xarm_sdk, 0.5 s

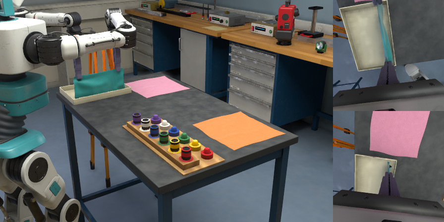R 549 -160 98, 0 0 -100, -50 -86 0, 2. L 375 -62 97, 0 -1 -100, -50 -86 1, 2. Base. Camera -933 -1235 628, 81 44 -39, 47 -88 -2
right.set_servo_cartesian([548.9, -160.3, 97.5, 179.9, 0.2, -30.1])
right.set_gripper_position(16)
left.set_servo_cartesian([374.6, -62.3, 96.7, 179.7, 0.0, -30.2])
left.set_gripper_position(15)
base.move(0.0, 0.0, 0.0)

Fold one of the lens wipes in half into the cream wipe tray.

right.set_servo_cartesian([564.1, -135.2, 76.5, 179.7, -0.2, -29.7])
right.set_gripper_position(24)
left.set_servo_cartesian([388.9, -35.9, 75.4, 179.5, 0.2, -29.9])
left.set_gripper_position(0)
